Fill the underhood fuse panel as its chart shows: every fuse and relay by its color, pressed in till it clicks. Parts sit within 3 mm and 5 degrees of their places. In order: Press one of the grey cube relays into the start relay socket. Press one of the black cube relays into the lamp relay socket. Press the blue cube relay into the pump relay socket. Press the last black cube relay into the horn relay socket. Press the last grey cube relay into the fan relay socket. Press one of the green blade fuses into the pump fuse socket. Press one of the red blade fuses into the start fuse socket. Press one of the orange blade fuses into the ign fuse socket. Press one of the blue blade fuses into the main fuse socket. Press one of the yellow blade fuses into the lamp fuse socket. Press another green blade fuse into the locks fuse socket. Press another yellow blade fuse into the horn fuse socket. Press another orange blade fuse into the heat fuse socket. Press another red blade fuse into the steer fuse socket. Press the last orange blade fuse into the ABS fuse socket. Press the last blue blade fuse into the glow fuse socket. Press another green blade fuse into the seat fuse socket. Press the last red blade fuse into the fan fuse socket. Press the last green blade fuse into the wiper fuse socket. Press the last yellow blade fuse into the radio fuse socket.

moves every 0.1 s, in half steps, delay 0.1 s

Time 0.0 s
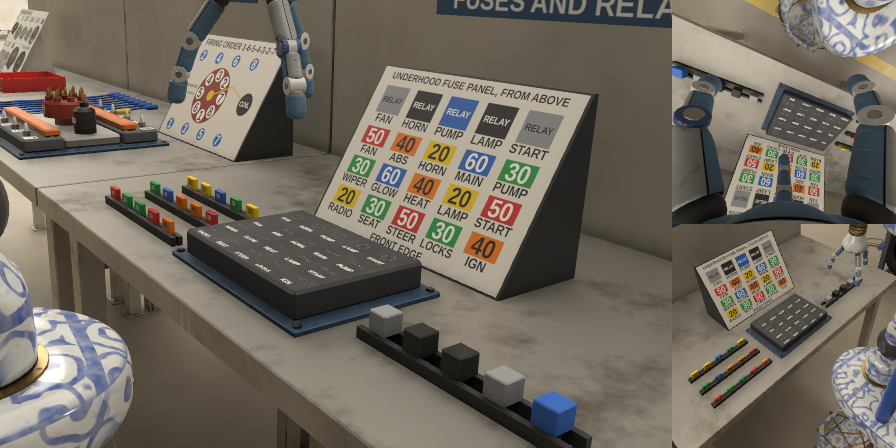C517 R486521434500600500451500587142t500418647i571541647m429541647e407463414

hold
B503504504
B509516514
B517530525
B522539534
B524541537
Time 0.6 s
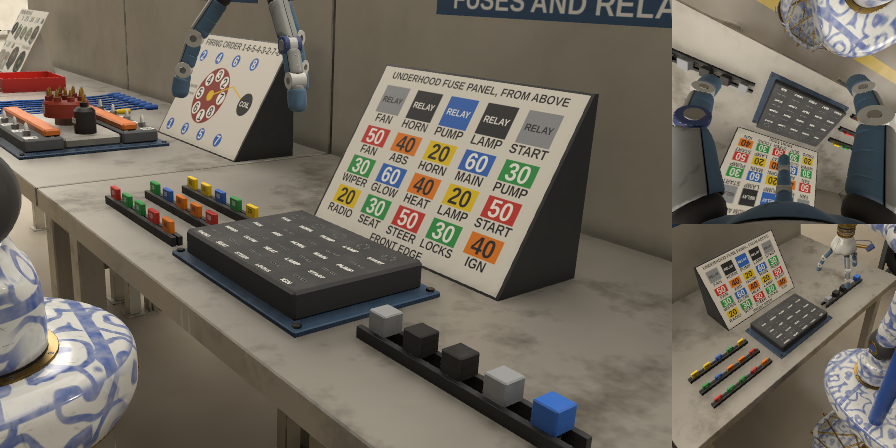C517 R483521457500600500444500583142t500418647i571541647m429541647e406463427

B521537533
B516527523
B508513511
hold
hold
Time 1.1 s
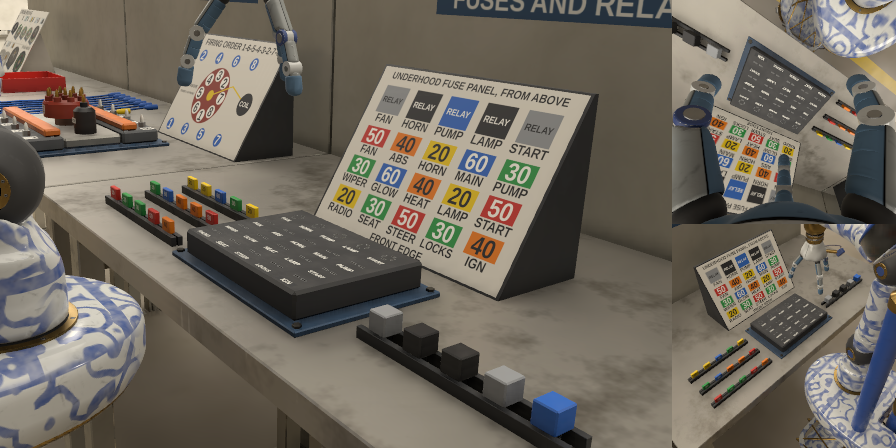C517 R481521471500600500440500580142t500418647i571541647m429541647e405463441

hold
hold
hold
hold
hold
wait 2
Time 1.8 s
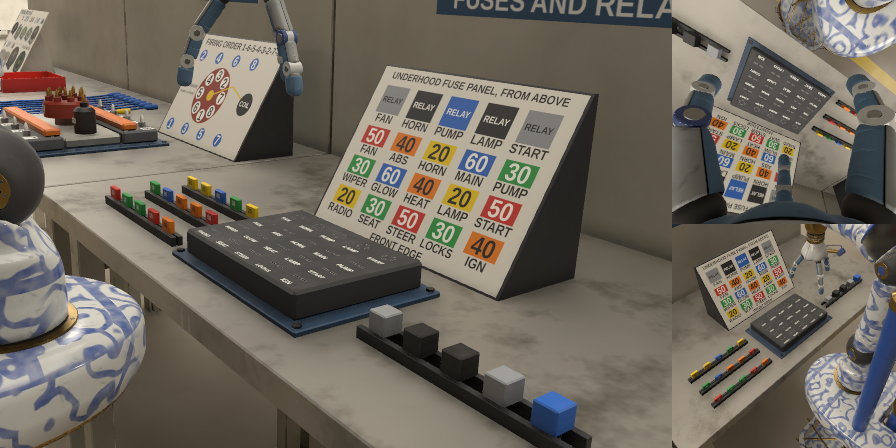C517 R481521472500600500440500580142t500418647i571541647m429541647e405463441

hold
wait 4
R514508490500512500500t500503500i498499500m502499500
R529516478500524500500t500508500i493496500m507496500
R535522473500528500500t500512500i490494500m510494500
R535522473500528500500t500511500i491495500m509495500
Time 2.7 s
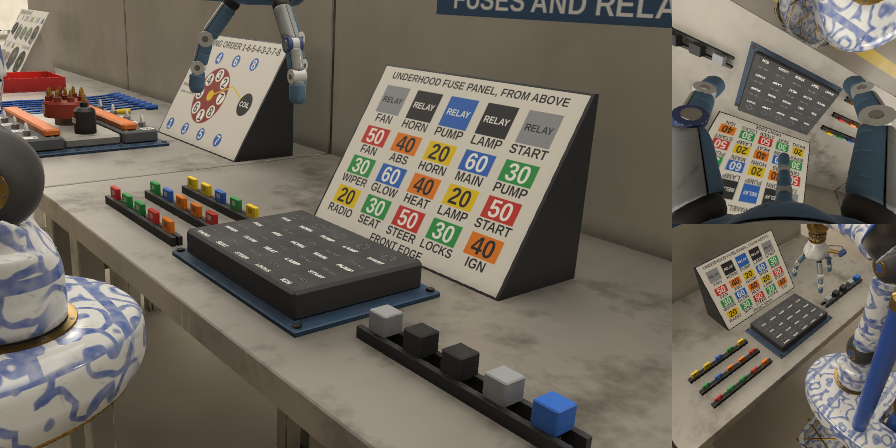C517 R486524468500600500451500587132t500426647i564537647m436537647e409463442

R534522475500528500500t500508500i491495500m509495500
R534522475500528500500t500506500i491495500m509495500
R535524473498528499500t500505500i491495500m509495500
R535524473498528499500t500505500i491495500m509495500
R534524475498526499500t500506500i491495500m509495500
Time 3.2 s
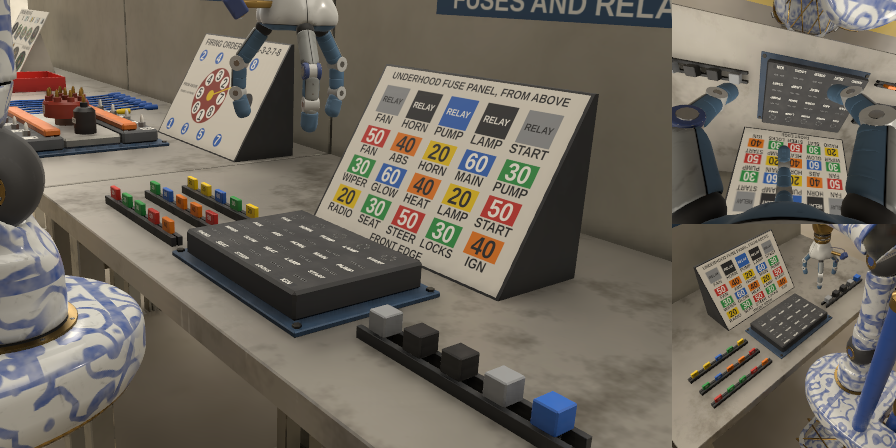C517 R495530461500600500476500597104t500437647i551529647m449529647e416463443

R531526475500528500500t500507500i491494500m509494500
R531528475501528498500t500508500i491494500m509494500
R533528476499528497500t500508500i490494500m510494500
R533528476498528499500t500508500i490494500m510494500
R531528475500528500500t500508500i489494500m511494500
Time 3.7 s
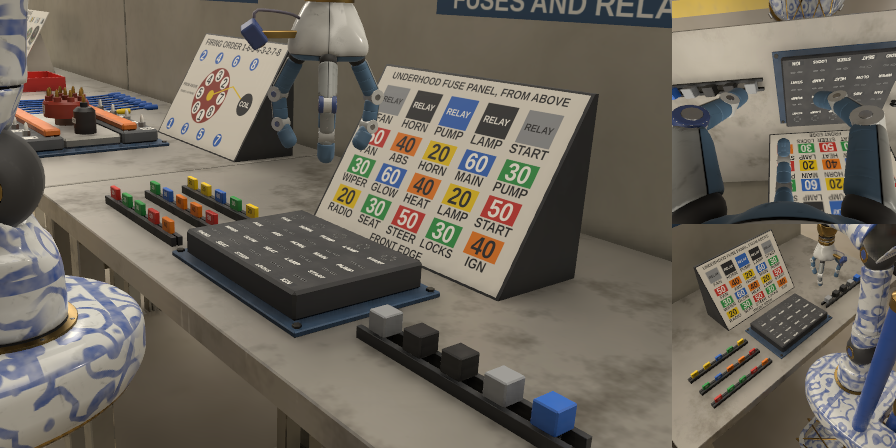C517 R504538454500600500502500600074t500449647i537521647m463521647e424464444

R530530477500528500500t500509500i495497500m505497500
R529530478498528499500t500512499i495497499m505497499
R529532478499528497500t500512499i497498499m503498499
R527534477501526498500t500502500i494497499m506497499
R526536479500526500500t500509498i484491495m516491495
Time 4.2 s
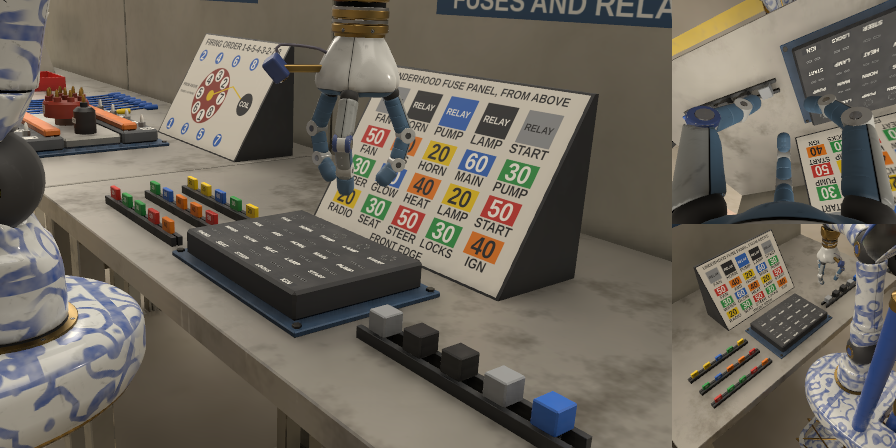C517 R512547448500600501527500596052t500464646i529516646m471516646e433465445

R527536482498528499500t500504500i499500500m501500500
R524538482498528499500t500508498i495497498m505497498
R521540483500528500500t500500501i508505502m492505502
R520542485500528500500m495503502
R519542486499528497500
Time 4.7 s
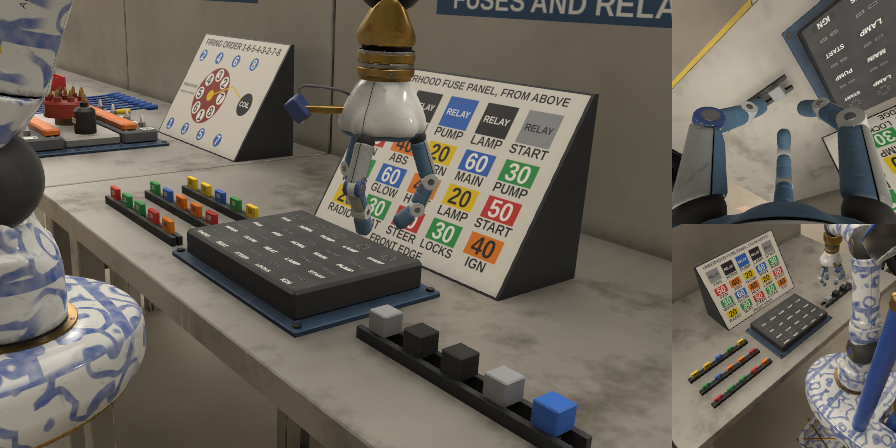C517 R519558443499600500554500584047t500468646i527516646m473515646e441468445

R515544488499528497500i502501501
R511546491500528500500
R509548494500528500500
R505546496500528500500
R501534498498528499500
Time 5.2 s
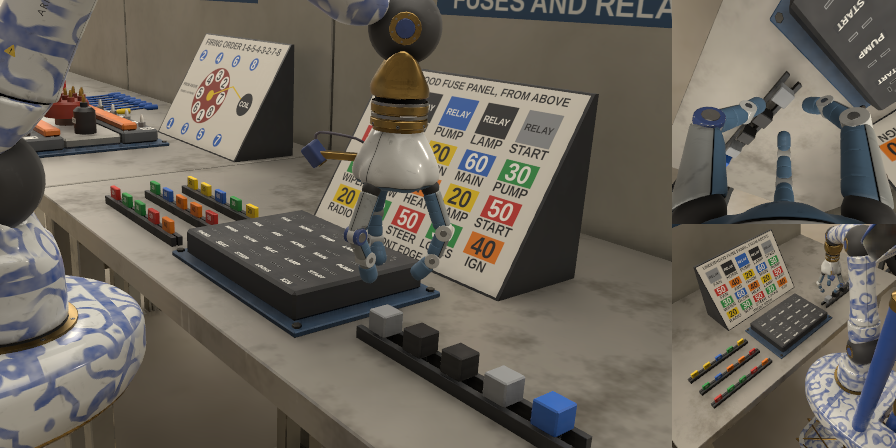C517 R521570441499600500572500569048t500468646i528516647m472516647e448471446

R500522500499526497500
R500510500501516498500
R500504500
R500502500
hold
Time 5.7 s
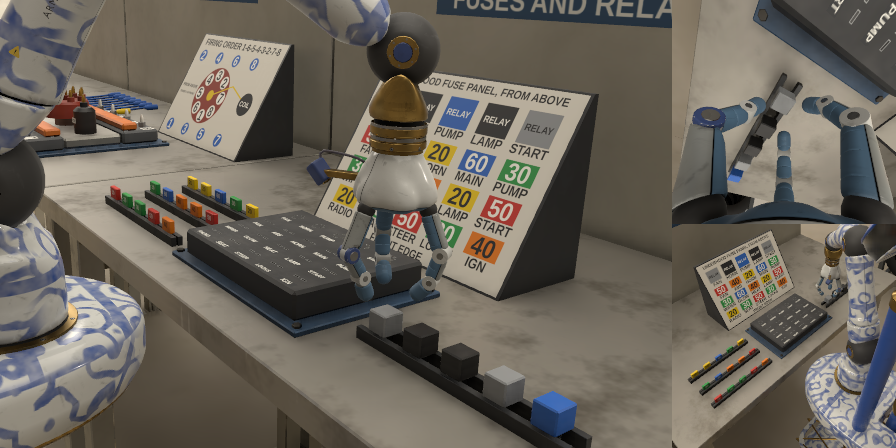C517 R521573441500600500580500560048t500468646i528516647m472516647e450472447

hold
R498510499
R497524498
R499534497
R501536498t500503500i498499500m503498500
R500530500t500508500i493496500m508496500
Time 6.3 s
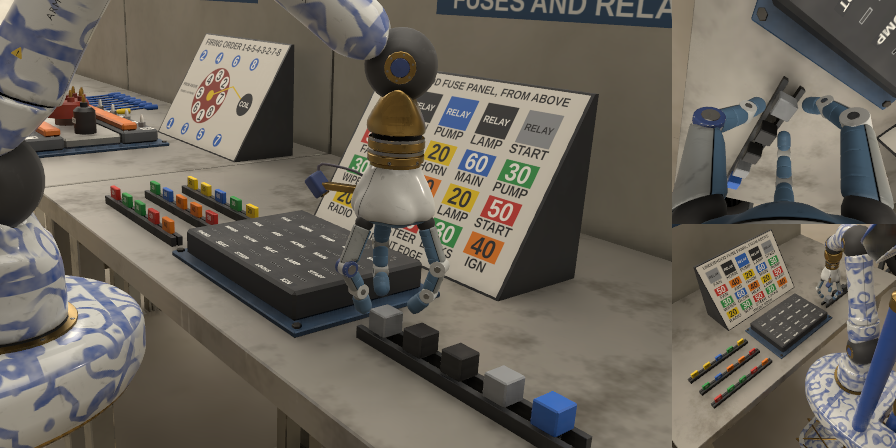C517 R521579441500600500580500560048t500468646i528516647m472516647e452473447

R497524501t500512500i490494500m511494500
R500514500t500511500i490494500m507496500
R500506500t500504499i495497498m506497498
Rt500505497i491495495m510495495
Rt500509495i485492492m516491491
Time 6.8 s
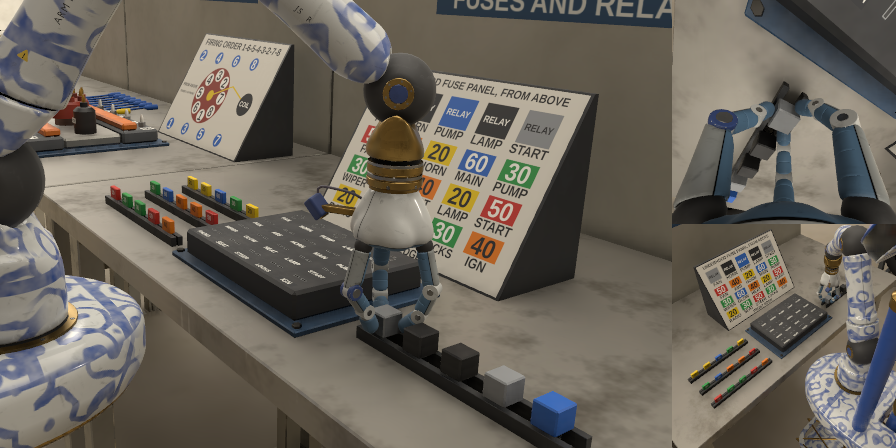C517 R521583441500600500580500560029t500479646i521511647m480511647e454474447

Rt500510495i484493492
Rt500509496
Rt500507497i487495494m512494494
Rt500504498i490496496m510496496
R500498500
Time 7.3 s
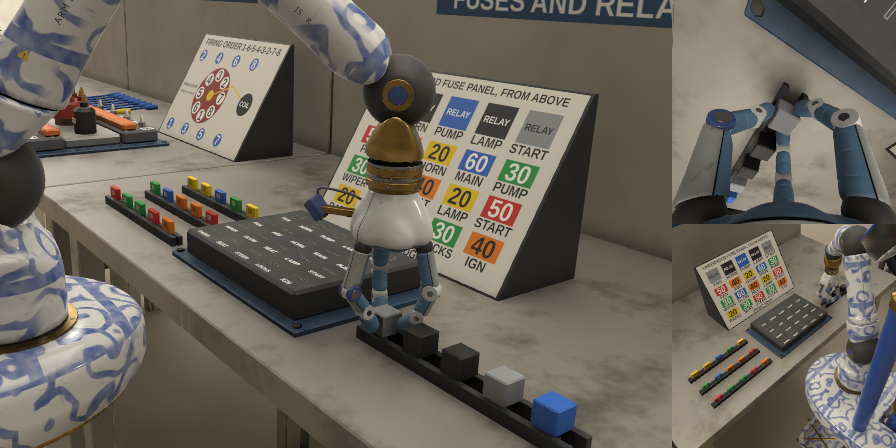C517 R521583441500600500580500560027t500480645i520510646m481510646e454474447

R500488500
R500474500t500505498
R499452504
R501436513
R502430533
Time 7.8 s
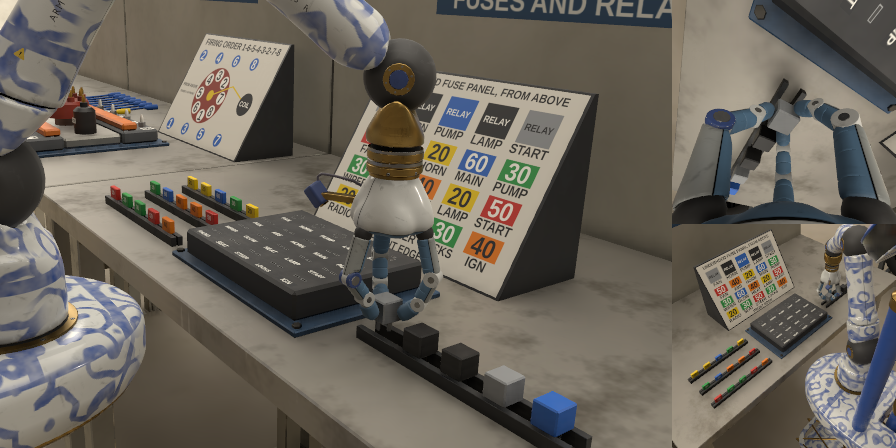C517 R521576442500600500580500560027t500479645i520510646m481510646e449471447

R504434551t500506497i488496495m513495494
R505448571t500508497i487495495m514495494
R506466584t500509496i485494493m516494492
R506482591500500500500
R508492592
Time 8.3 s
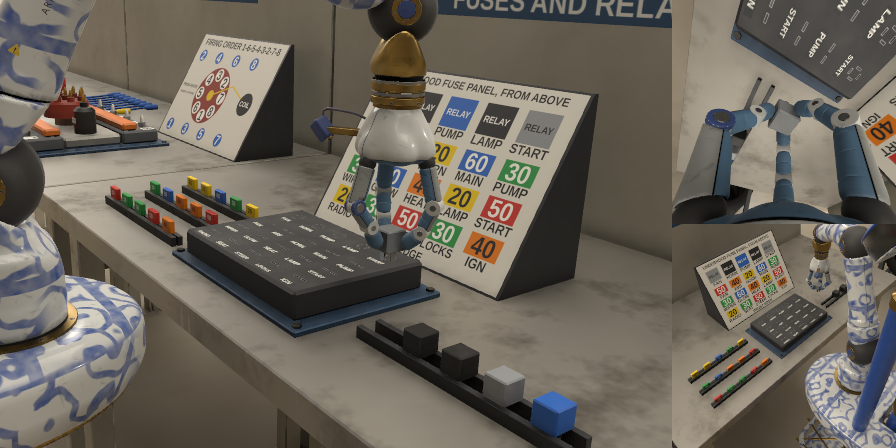C517 R522562459500600500580500560026t500480645i520510646m481510646e446470452

R508504592m515493493
R507516587
R504526565
R503530538
R501526517
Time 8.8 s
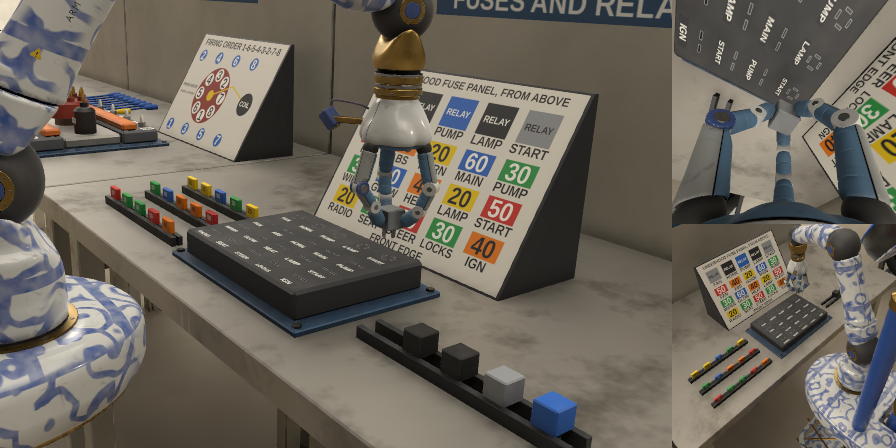C517 R523566480500600500580500560026t500480645i520510646m481510646e451474459

R499518504501500498500
hold
R500502500
hold
hold
hold
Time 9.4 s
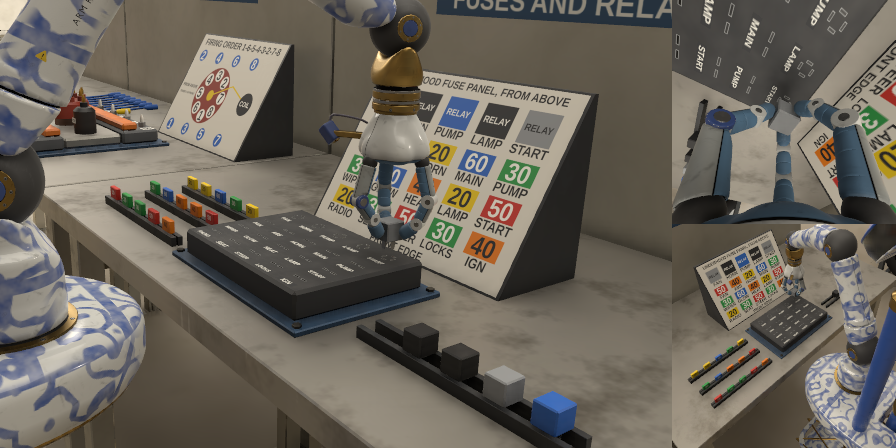C517 R524569481501600500580499560026t500480645i520510646m481510646e451474460

R501508498503500499500
R502516497503502499500
R501516498503502499500
R500514500
R500512500t500508497i484494493m516494493
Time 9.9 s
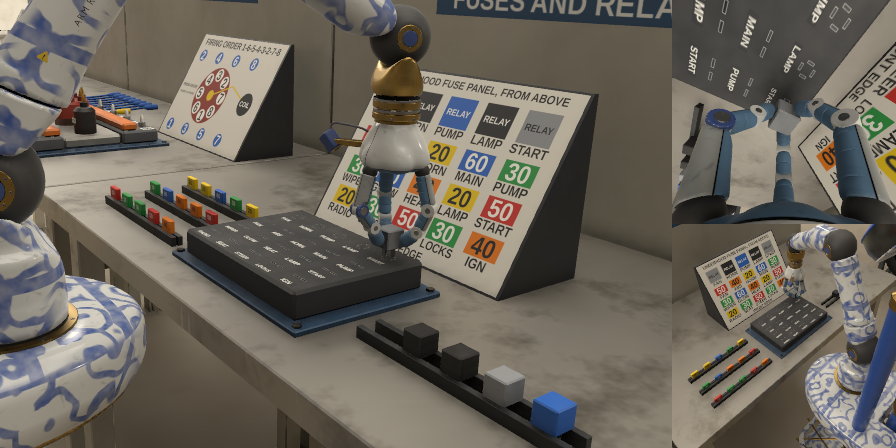C517 R524572481501600502581498559026t500480645i520510646m481510646e452475459

R501512498
hold
R500504500
hold
hold
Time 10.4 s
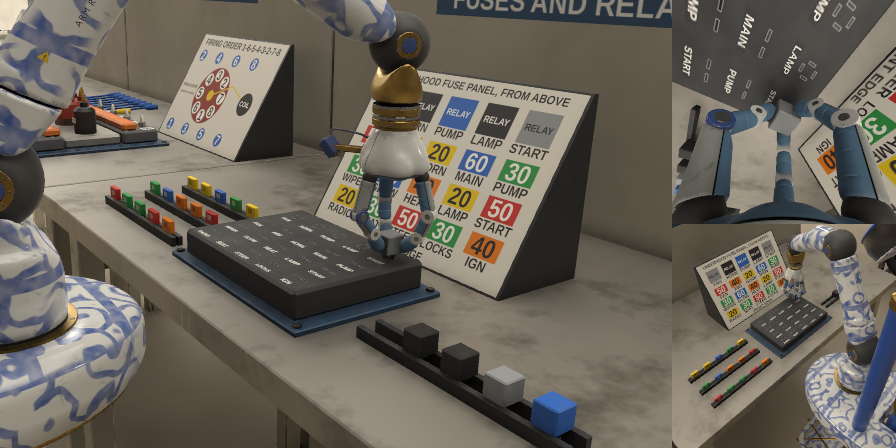C517 R524574481501600502581498559026t500480645i520510646m481510646e453475459

R500510500t500514494i476490487m523489487
R500518500t500519490i470486481m529486481
R500524500m530486481
R500528500
R500526500
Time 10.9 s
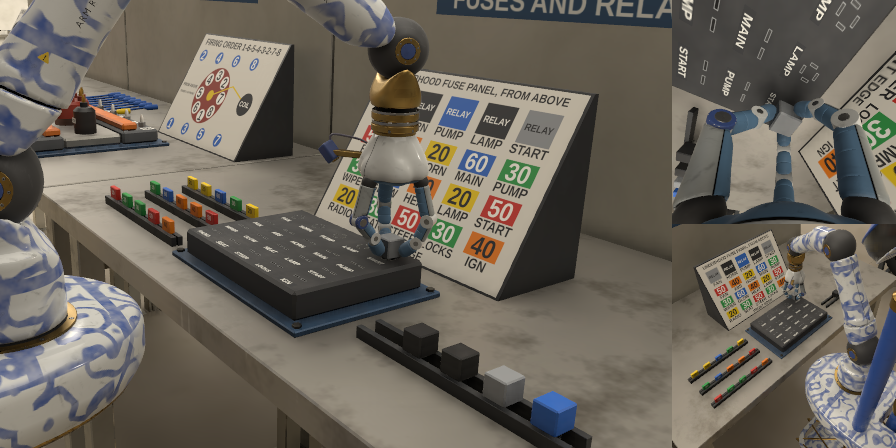C517 R524576481501600502581498559024t500482644i519510645m482510645e454476460

R500514500t500518490i472485482m528484481
R502506501
R502498501
R500496500
hold
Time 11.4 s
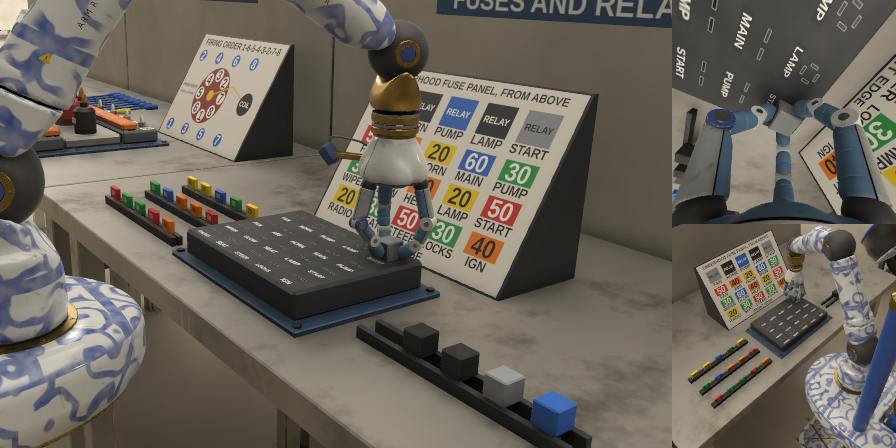C517 R524576481501600502581498559025t500481644i520509645m482509645e453476460

hold
R500498500t500510496i485492493m515492493
R500500500t500500499i499500500m501500500
Rt500499500i501500500m499500500
Rt500499500i501501500m499501500
Rt500499500i501501500m499501500
Rt500498500i501501500m499501500
R500496500t500496500i503502500m497502500
R500490500t500497500
R501474498t500497500m497502500
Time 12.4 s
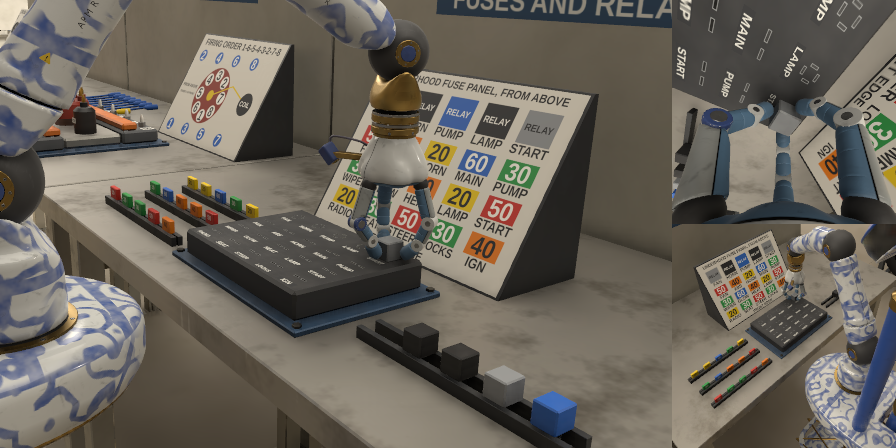C517 R524575481501600502581498559035t500476645i524512646m477512646e453475460

R502462494t500496501i502502500m497503500
R503460466t500494502i503503501m496503501
R506466437t500494502i503503501m496503501
R508480416499500502500t500496501
R509494412i501502500
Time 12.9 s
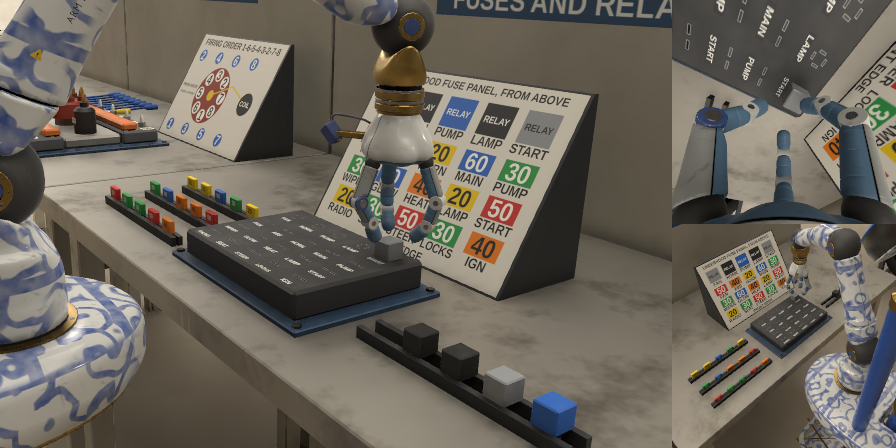C517 R525567472501600502581498559046t500469647i527515646m473515646e450473455

R509500412
R510500410
R510500410497500501500
R509500412
R509504412
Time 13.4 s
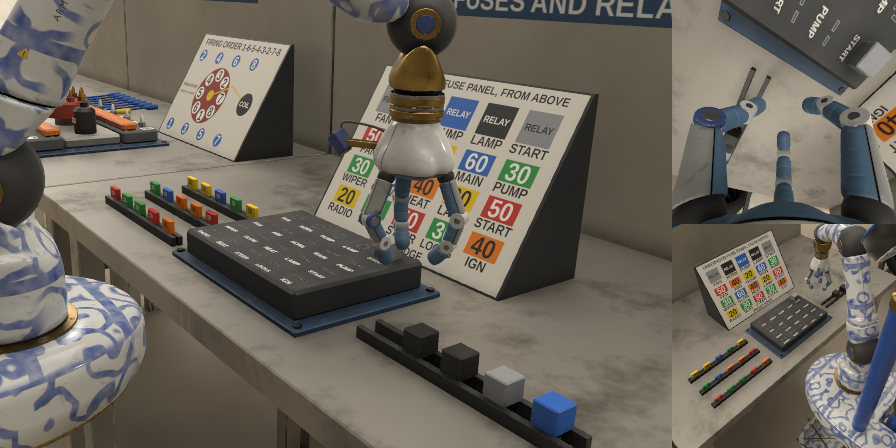C517 R527566448500600501580499559048t500468647i528516646m472516647e452473448

R509512415
R510522432
R505526453497498501500
R502524475
R501520491
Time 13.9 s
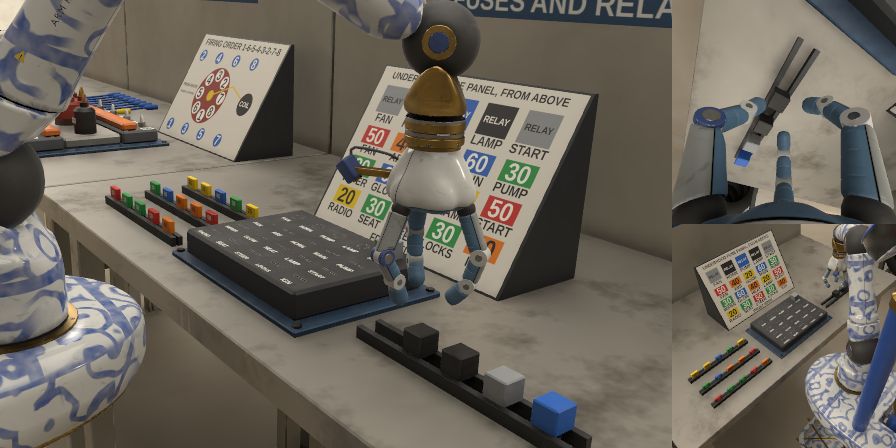C517 R529572430500600500580500560048t500468647i528516646m472516647e456475443

R499512497
hold
R500500500
hold
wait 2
R500512500
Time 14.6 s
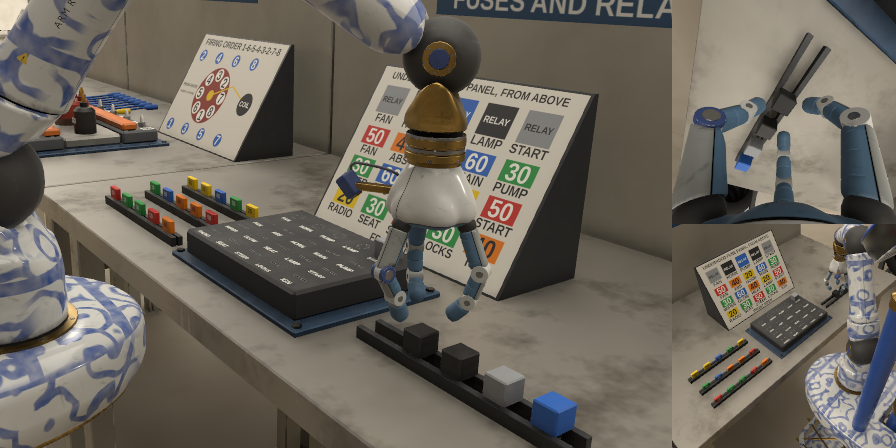C517 R529573429500600500580500560048t500468647i528516646m472516647e457476443

R500524500
R500532500
R500534500t500503500i498499500m503499500
R500530500t500508500i493496500m507496500
R500524500t500512500i490494500m511494500
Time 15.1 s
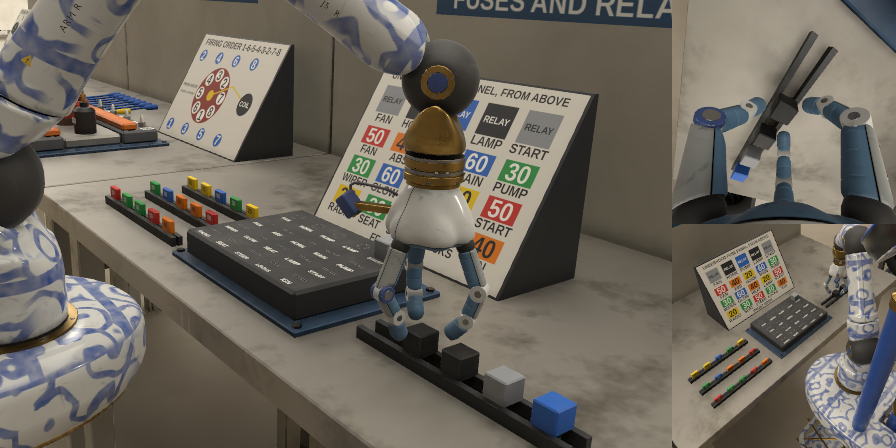C517 R529581429500600500580500560043t500471647i526515646m474515647e460478443

R500512500t500511500i490494500m510495500
R500506500t500503499i497498499m504498499
Rt500505497i492496496m508496496
Rt500509495i486493493m514492492
Rt500511495i484492492m516492492
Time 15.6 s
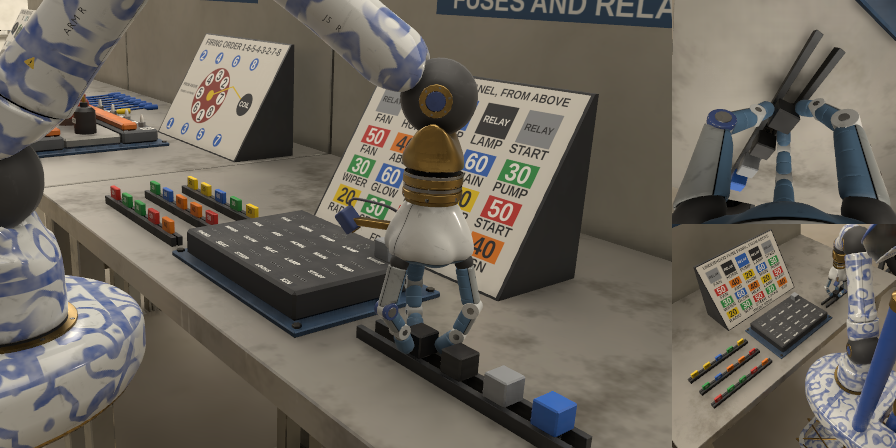C517 R529583429500600500580500560028t500479646i520511646m481511646e461478443

hold
Ri485493493
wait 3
R500488500
R499472502
R499452504
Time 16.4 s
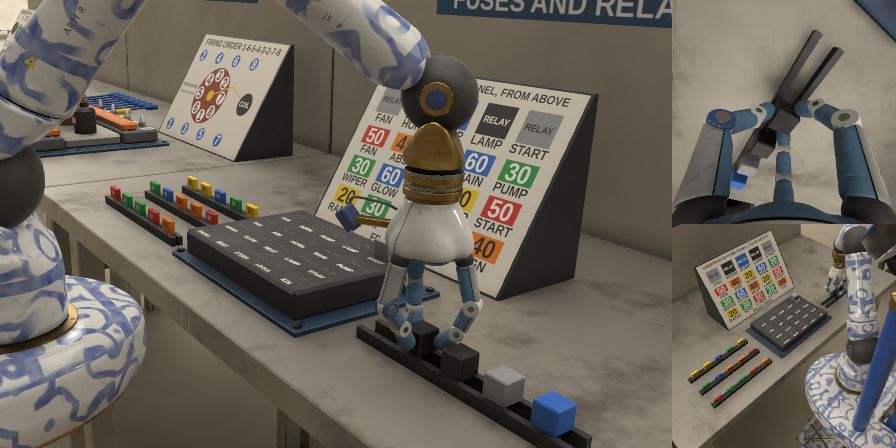C517 R529579430500600500580500560027t500480645i520511646m481510646e460477443

R497436512
R492428533
R487432556
R483448575
R481466589
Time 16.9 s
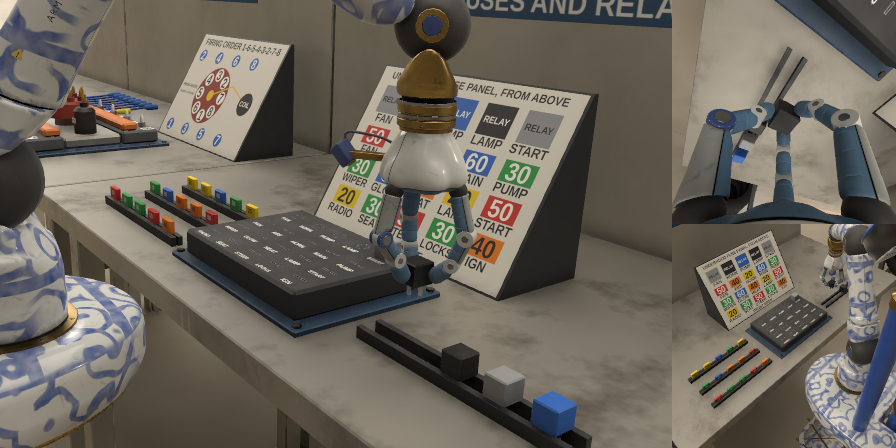C517 R527564441501600500580500560027t500480645i520511646m481510646e451472446

R480482595502500501500
R480494598
R480498598
R479500596
R479500596503502499500
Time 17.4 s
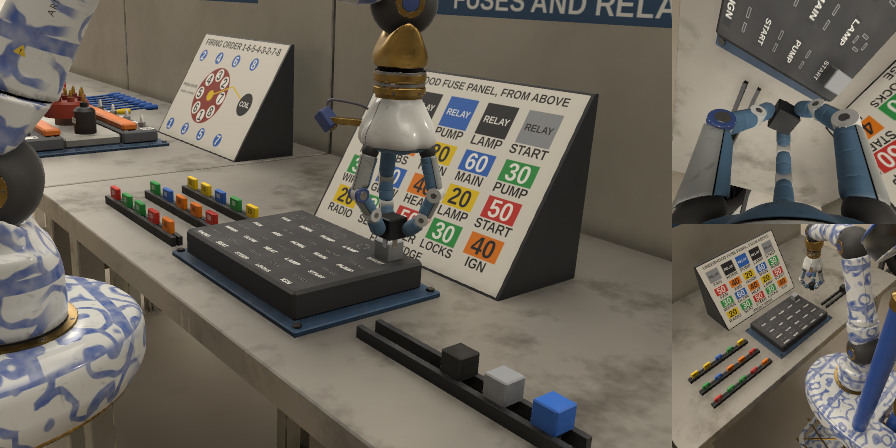C517 R521562467500600500580500560027t500480645i520511646m481510646e446470453

R479500596
R480506595
R481514589
R487526566
R492532538
